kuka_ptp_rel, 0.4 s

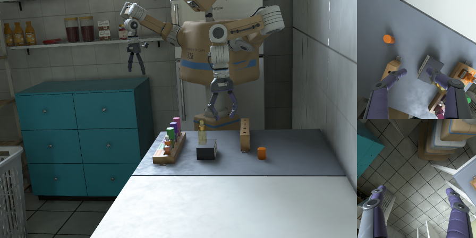R joints 132 42 -104 126 -83 32 82, 308 -268 271, 0 0 -100, 0 100 0, 126, tips 0 -74 146, 0 74 147. L joints 131 61 -135 108 -78 9 -65, 349 465 167, 3 8 -100, 96 -28 1, 41, tips 0 29 146, 0 -29 146. Torso joints 529. Base. Camera 1321 1584 581, -54 -80 -27, -81 58 -7

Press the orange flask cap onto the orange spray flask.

R: PTP_REL {A1 -0.04, A2 -0.05, A3 -0.04, A4 -0.12, A5 -0.01, A6 -0.03, A7 -0.09}
L: PTP_REL {A1 3.92, A2 16.22, A3 -3.83, A4 -6.87, A5 -4.57, A6 -4.69, A7 -17.73}
